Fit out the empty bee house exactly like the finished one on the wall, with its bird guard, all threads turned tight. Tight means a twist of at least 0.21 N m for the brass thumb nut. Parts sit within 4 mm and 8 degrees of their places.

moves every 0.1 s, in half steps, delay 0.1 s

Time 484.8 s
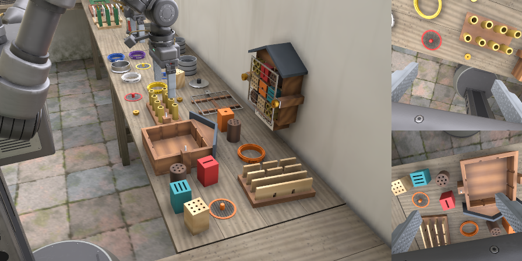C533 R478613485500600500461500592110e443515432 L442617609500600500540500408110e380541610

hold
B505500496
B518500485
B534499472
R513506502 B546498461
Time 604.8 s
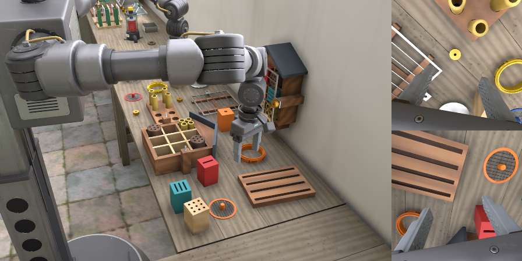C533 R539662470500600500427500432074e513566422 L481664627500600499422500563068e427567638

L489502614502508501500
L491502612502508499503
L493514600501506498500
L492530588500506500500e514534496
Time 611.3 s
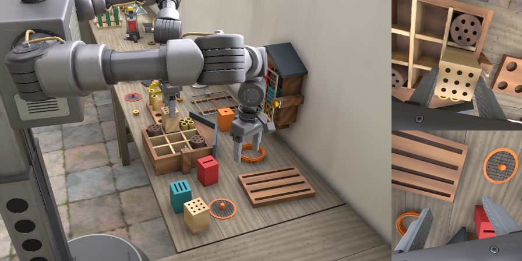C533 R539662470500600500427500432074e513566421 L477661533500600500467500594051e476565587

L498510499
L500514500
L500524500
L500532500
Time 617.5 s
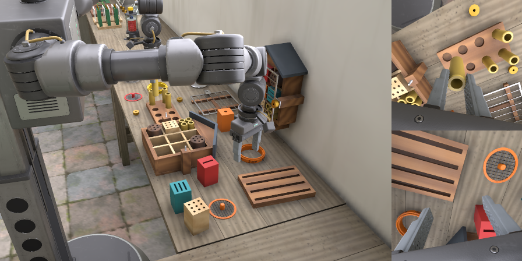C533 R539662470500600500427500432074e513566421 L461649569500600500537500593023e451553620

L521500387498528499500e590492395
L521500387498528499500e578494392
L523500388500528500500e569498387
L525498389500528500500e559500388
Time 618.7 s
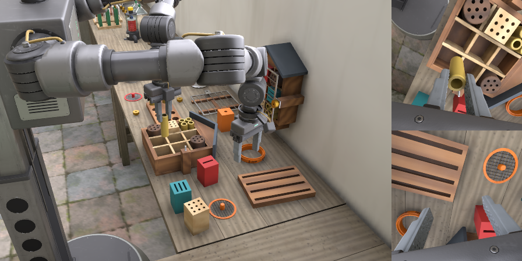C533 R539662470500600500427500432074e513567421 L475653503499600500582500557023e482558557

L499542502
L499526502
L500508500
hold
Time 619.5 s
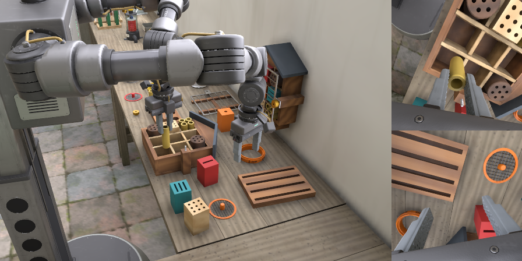C533 R539661470500600500427500432074e513567421 L475661503500600500582500557023e482563556

L498520499
L498530499
L500534500
L500544500
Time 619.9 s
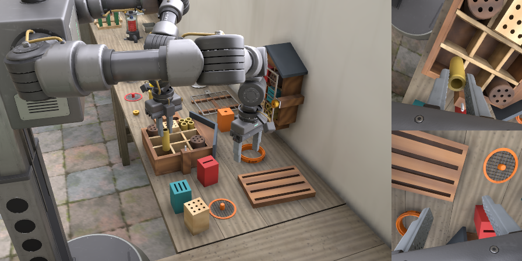C533 R539661470500600500427500432074e513567421 L475666503500600500582500557023e483568556

L498554501e502536492
L500548500e502534492
L500534500e499526498
L500516500
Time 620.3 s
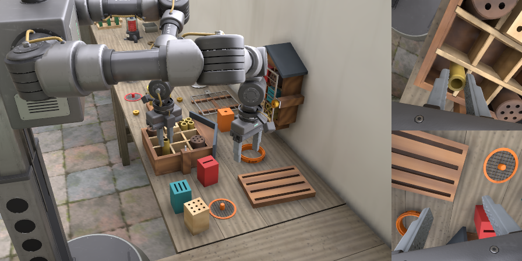C533 R539662470500600500427500432074e513567421 L475676503500600500582500557023e483575554

hold
hold
hold
L500500500500500500510
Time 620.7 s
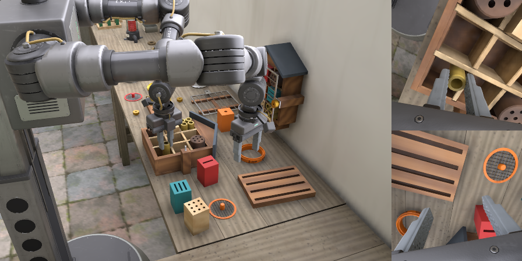C533 R539661470500600500427500432074e513567421 L475677503500600500582500557023e483575554

L500500500500500500506
hold
hold
L500496500
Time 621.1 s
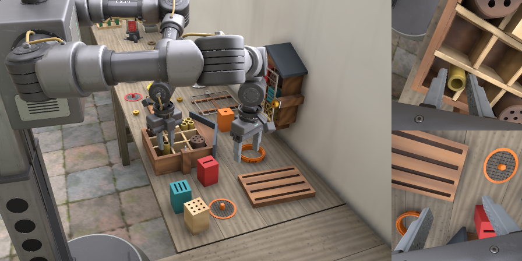C533 R539661470500600500427500432074e513567421 L475677503500600500582500557029e483575554

L500478500
L500458506
L499444531500502500500
L497442560500506500503
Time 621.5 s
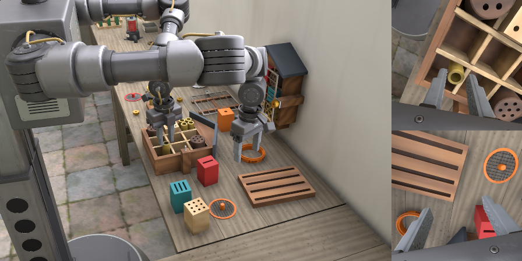C533 R539662470500600500427500432074e513567421 L475669506501600500582500557029e483569558

L494464588499508502500
L495488605499508502504
L496500611500508500500
L495500613500508500500e466488607
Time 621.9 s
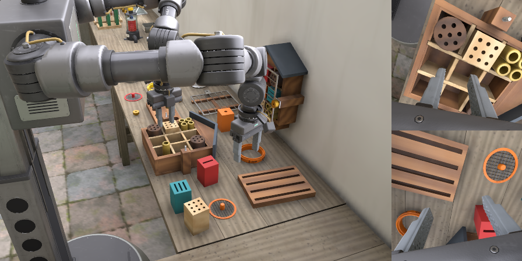C533 R539661470500600500427500432074e513567421 L474665527500600499586500552034e479564579

L494500611502510501500
L494500609502510501503
L494500611500508500500
L496500611500508500500
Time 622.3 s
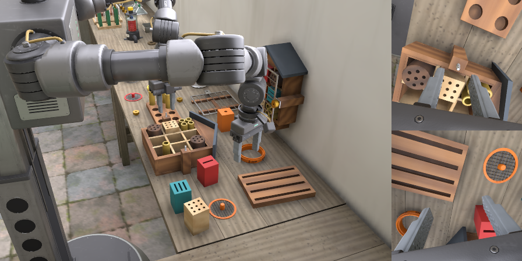C533 R539662470500600500427500432074e513567421 L473664550500600500589500546037e468563602

L493502613500510500500e430490594
L494500611500510500504e423490588
L496498610502508501500e417506588
L496500610502508501500e413522582
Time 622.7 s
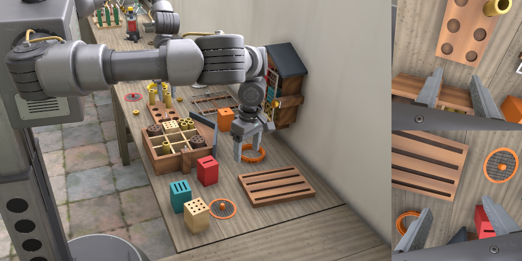C533 R539662470500600500427500432074e513567421 L472665574500600500592500540041e452562622

L494500609500508500500e415514568
L494504603500508500503
L497510579502506501500
L497518545502504501500
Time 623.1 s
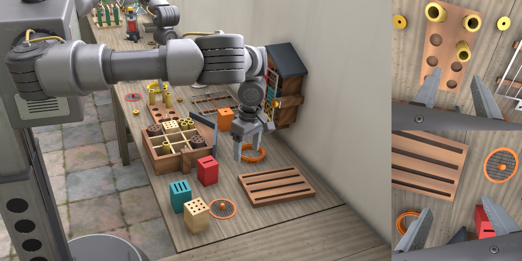C533 R539661471500600500427500432074e513567421 L471666595500600499594501535044e436565634

L501514519e489516507
Le494510505
hold
hold
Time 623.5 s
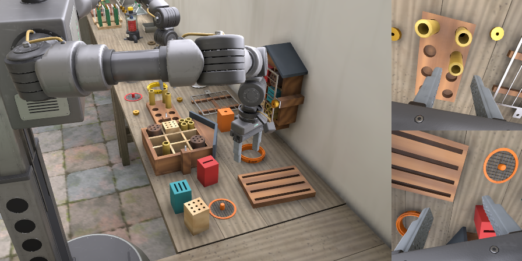C533 R539662470500600500427500432074e513567421 L471668598500600500594500534044e434567635

hold
hold
L498520499500500500492
L498542499
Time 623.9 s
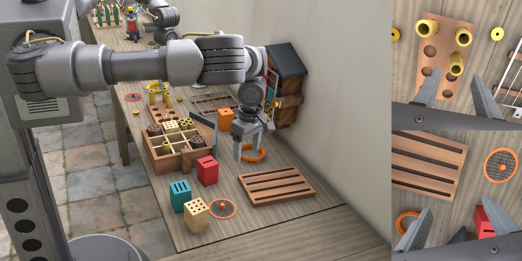C533 R539661470500600500427500432074e513567421 L471669598500600500594500534044e434568635

L498550499
L500544500
L500526500
hold
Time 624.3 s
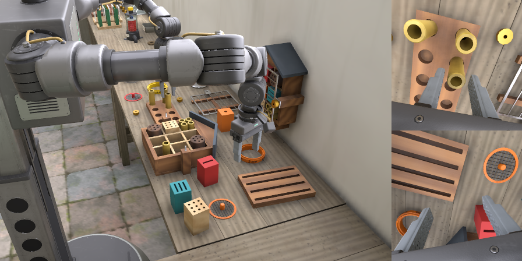C533 R539661470500600500427500432074e513567421 L471678598500600500594501534036e436574634

L498500499
L498500499
L500500500500500500464
L500500500
hold
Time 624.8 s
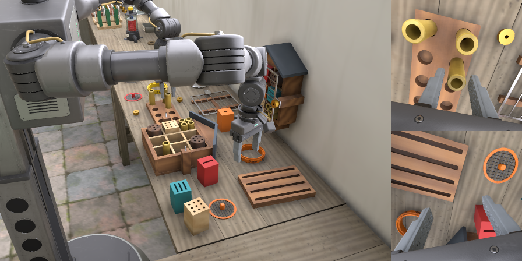C533 R539661470500600500427500432074e513567421 L471678598500600500594500534036e436574634

hold
hold
hold
hold
hold
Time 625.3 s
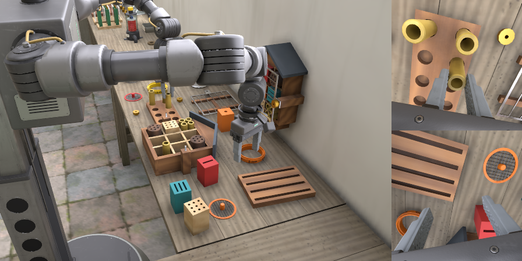C533 R539661470500600500427500432074e513567421 L471678598500600500594500534024e436574634

L500496500
L500478500
L500454500
L501422498
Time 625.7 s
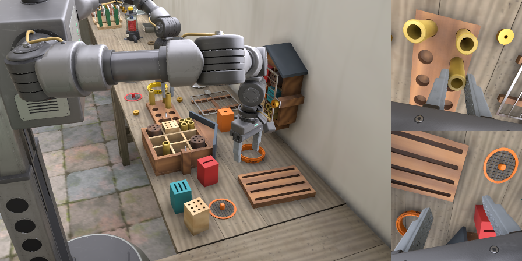C533 R539661470500600500427500432074e513567421 L471675598500600500594500534024e435571635

L499398496e482436505
L499394481e493430496
L501404461
L505438428
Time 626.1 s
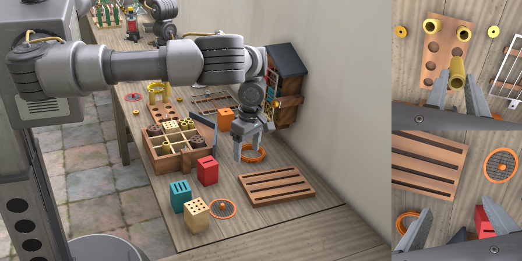C533 R539661470500600500427500432074e513566421 L471654595500600500594500534024e433558634

L509474402
L509494388
L508500383e590488425
L508500383e588488416
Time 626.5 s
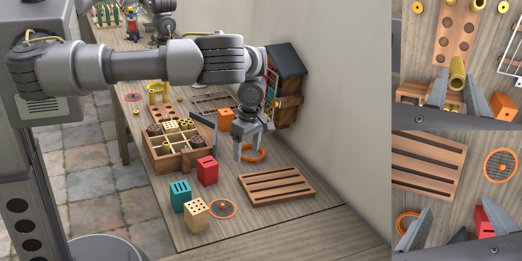C533 R539662470500600500427500432074e513566421 L472649574500600500594500534024e450554621

L507498385e581492412
L507500387e575496404
L507500387
L507500385
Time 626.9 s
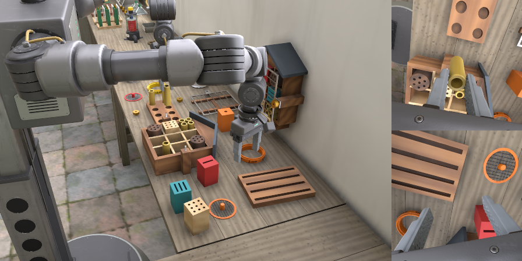C533 R539661470500600500427500432074e513567421 L474649550500600500594500534024e467553600

L507500387
L507500387
L507498385
L507498387e530498388
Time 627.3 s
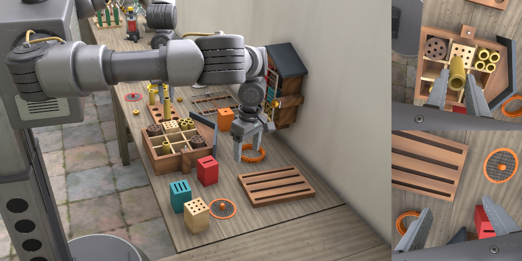C533 R539661470500600500427500432074e513567421 L475649525499600500594500534024e477554577

L506502389
L506510395
L504520409
L505530443
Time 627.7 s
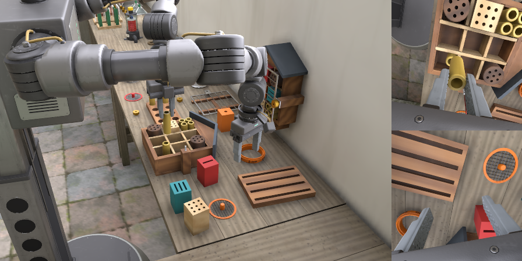C533 R539661470500600500427500432074e513567421 L477650502499600500594500534024e481556555

L503536478
L501524496
hold
hold
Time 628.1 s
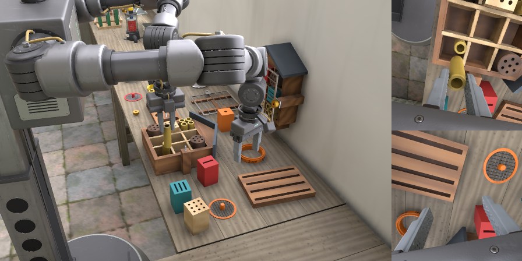C533 R539661470500600500427500432074e513566421 L477656497500600500594500534024e482560551

hold
L500510500
L499522502
L499536502
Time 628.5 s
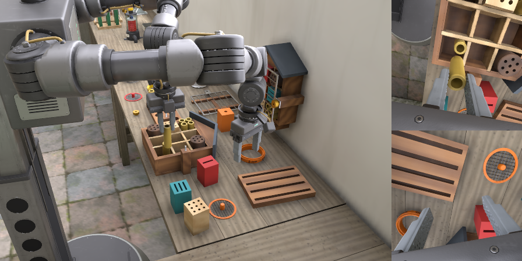C533 R539661470500600500427500432074e513567421 L477657497500600500594500534024e482562551

L500546500
L502560501
L500568500
L500562500
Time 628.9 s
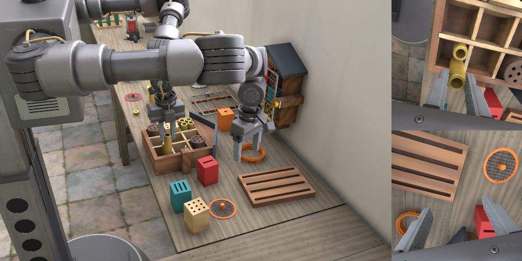C533 R539661470500600500427500432074e513566421 L477668497500600500594500534024e483572550

L499546502
L498526501
hold
hold
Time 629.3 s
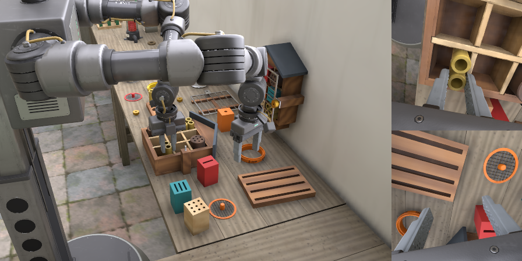C533 R539661470500600500427500432074e513566421 L477677497500600500594500534024e483577549

hold
L500500500500500500510
L500500500500500500505
hold
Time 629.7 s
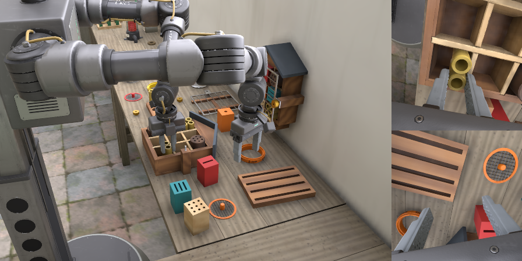C533 R539661470500600500427500432074e513567421 L477677497500600500594500534027e483577549

hold
hold
hold
L500496500
L500480500
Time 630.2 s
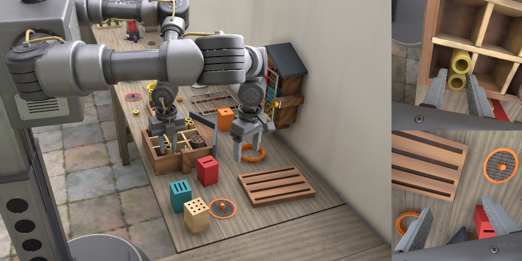C533 R539661470500600500427500432074e513567421 L477677497500600500594500534029e483577549

L499462504
L494446525500498500500e499450525
L489440551500494500503
L483460578500488500500
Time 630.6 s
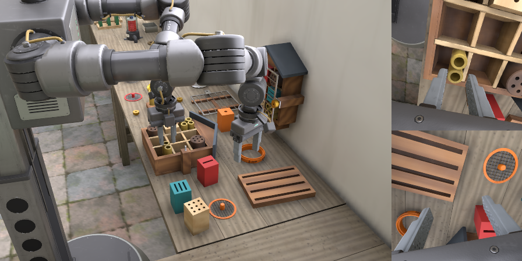C533 R539661470500600500427500432074e513566421 L476666502500600500593500535032e483567555

L477486596500486500500
L475500603500486500500
L477500604502486501500
L476500601502486501500
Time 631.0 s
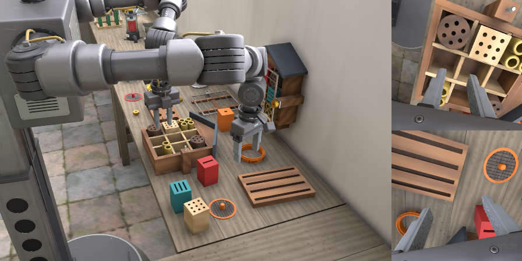C533 R539662470500600500427500432074e513566421 L471665523500600500589500545032e480566575

L476500601500486500504e466494600
L475500603500486500500e458492604
L475500603500486500505e450496602
L476500601500486500500e442496604
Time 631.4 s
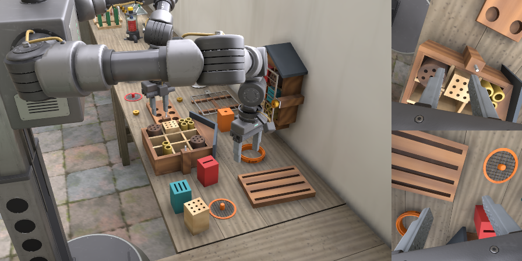C533 R539661470500600500427500432074e513566421 L466664545501600500584500554037e471565598

L476500601502484501500
L478500602502486501500
L476500601499486502503
L476500601500486500500
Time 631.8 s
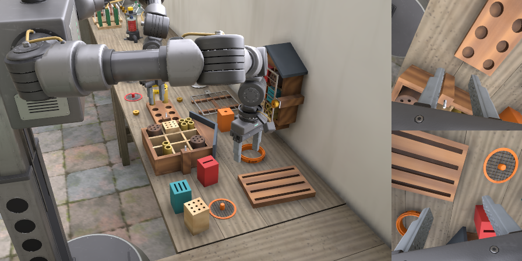C533 R539661470500600500427500432074e513567421 L461664567500600500578500563040e454565620

L475500603502486501500
L475500603502486501500e396498573
L478500602500486500503
L476500599500486500500e387518558
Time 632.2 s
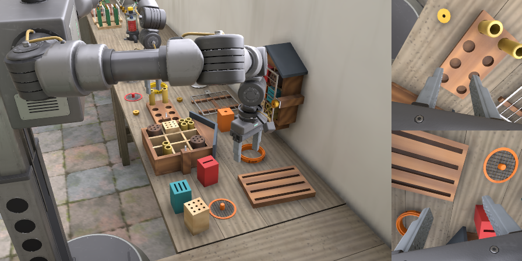C533 R539661470500600500427500432074e513567421 L456665589500600500571500571043e431565636

L478502594502486501500
L483510570502490501500
L492518539500494500500
L497514516
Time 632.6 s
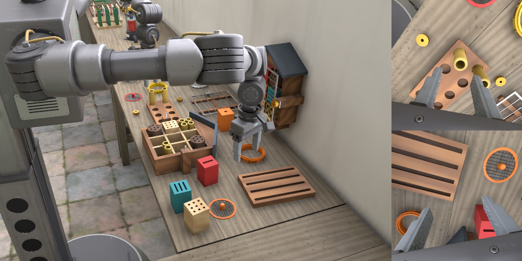C533 R539661470500600500427500432074e513567421 L452667604500600499565500576043e415569643

hold
hold
hold
L498522499502500499493
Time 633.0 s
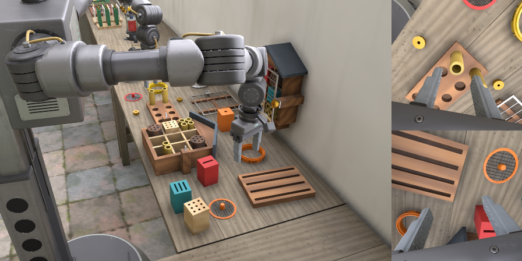C533 R539661470500600500427500432074e513567421 L452667605500600500565500576043e415570643

L498542499
L500550500
L502544501e502536499
L500526500
